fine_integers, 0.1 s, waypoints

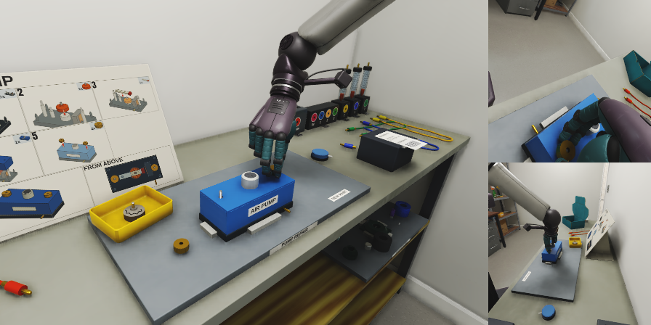R 518 153 97, 0 0 -100, -64 77 0, 20, tips 15 29 124, 24 62 126, 6 66 125, -10 40 66, -21 39 59. Camera 72 455 369, 80 -41 -45, -43 -90 5
51802,15337,9729,10723,-29529,35,2026,1475,2879,12419,2381,6217,12555,617,6595,12530,-954,3995,6576,-2135,3923,5930

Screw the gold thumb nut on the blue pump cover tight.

51897,15308,9811,-1381,-31411,-36,392,1516,3131,12363,2334,5935,12457,599,6261,12426,-953,4045,6326,-2113,3926,5773
